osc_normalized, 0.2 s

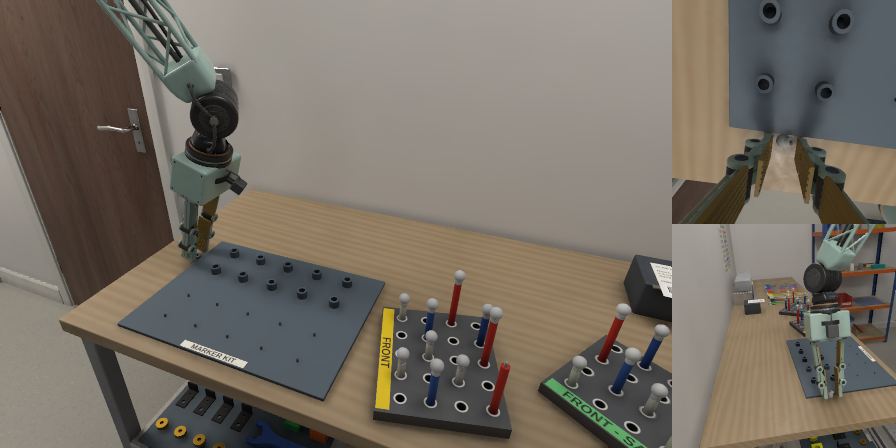R 613 174 35, -23 21 -95, -68 -74 0, 33. Base. Camera 639 -701 547, 30 82 -48, 94 -33 1

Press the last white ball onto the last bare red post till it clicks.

[-0.007, 0.007, -0.029, 0.000, 0.000, 0.000, 0.63, 0.000, 0.000, 0.000]
